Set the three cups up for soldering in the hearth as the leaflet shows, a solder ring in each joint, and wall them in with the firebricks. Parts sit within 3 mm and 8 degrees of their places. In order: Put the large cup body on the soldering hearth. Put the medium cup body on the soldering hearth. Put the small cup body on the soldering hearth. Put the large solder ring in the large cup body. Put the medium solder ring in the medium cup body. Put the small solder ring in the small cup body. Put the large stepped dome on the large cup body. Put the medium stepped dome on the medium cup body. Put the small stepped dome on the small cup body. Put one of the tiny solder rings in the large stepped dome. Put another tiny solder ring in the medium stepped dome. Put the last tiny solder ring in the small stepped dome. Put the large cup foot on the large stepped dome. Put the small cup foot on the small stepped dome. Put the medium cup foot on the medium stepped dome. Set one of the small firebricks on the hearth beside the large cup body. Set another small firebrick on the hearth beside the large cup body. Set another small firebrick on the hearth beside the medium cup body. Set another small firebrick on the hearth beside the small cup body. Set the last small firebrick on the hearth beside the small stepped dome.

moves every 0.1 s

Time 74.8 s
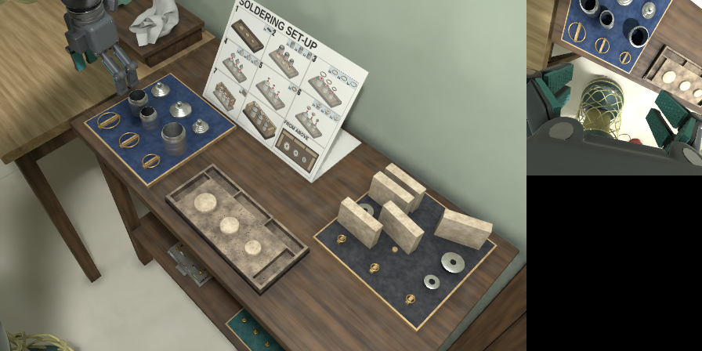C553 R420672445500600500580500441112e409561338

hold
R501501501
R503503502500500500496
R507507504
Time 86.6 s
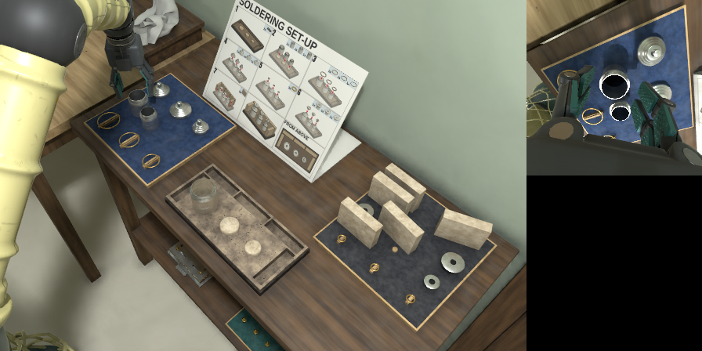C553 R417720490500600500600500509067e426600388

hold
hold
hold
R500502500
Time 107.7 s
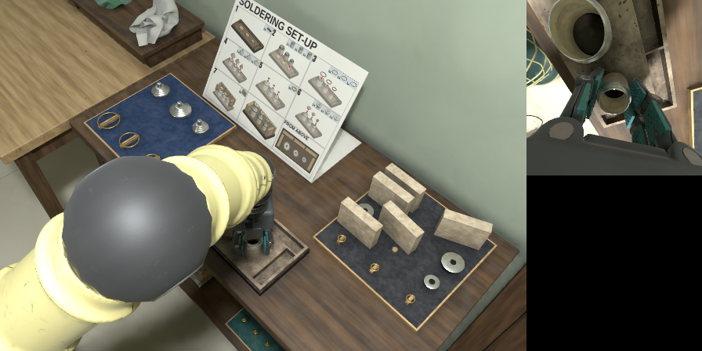C553 R495731382500600500600500509048e475585302

hold
R499500500
hold
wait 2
R500497500
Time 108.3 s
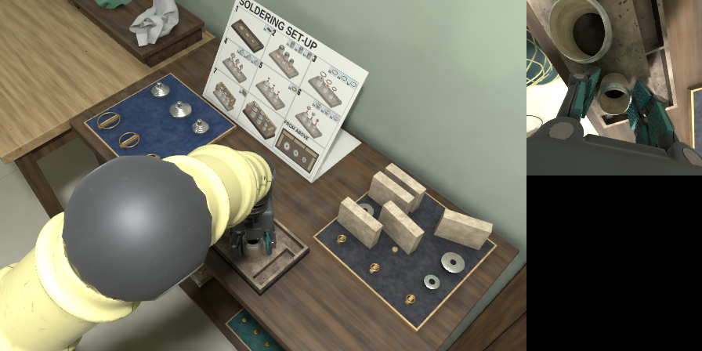C553 R495731382500600500600500509053e475585303

R500493500
R499486500
R499480501
R499471502
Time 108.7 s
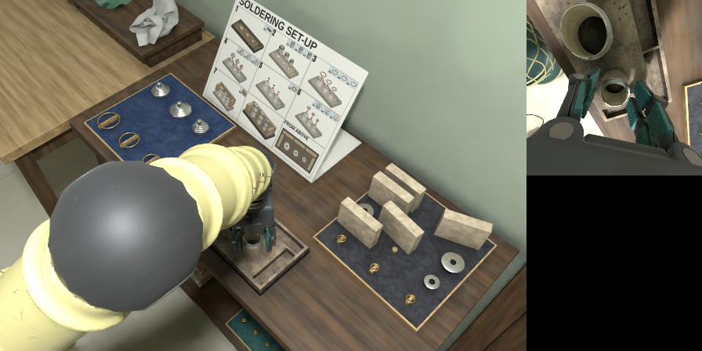C553 R495725383500600500600500509053e473583299

R497466503e490491481
R489468511
R481474520500500500505
R475484527500502500500
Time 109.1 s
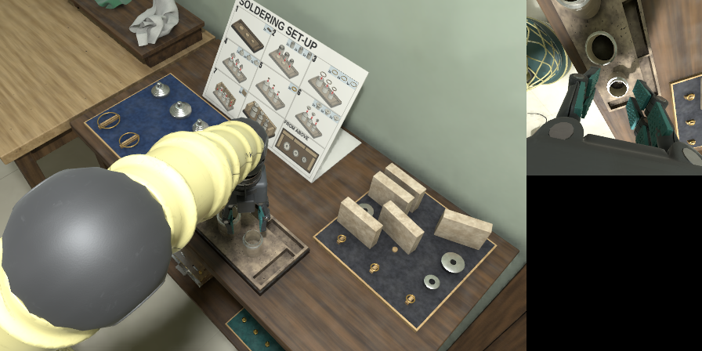C553 R490712387500600500600500509054e467579296

R471494529500503500500
R470498530500504500500e488493530
R470499530500506500500
R469499530500507501500
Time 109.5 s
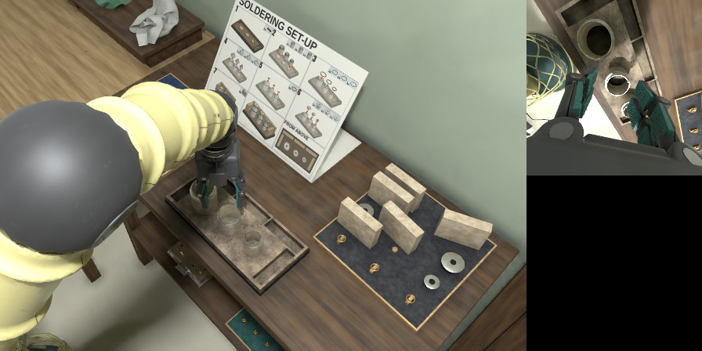C553 R477710400501600500600499502058e460575310

R467500530500508501500
R469500529501509500500
R470500528501509500505
R470500529501510500500e483498529
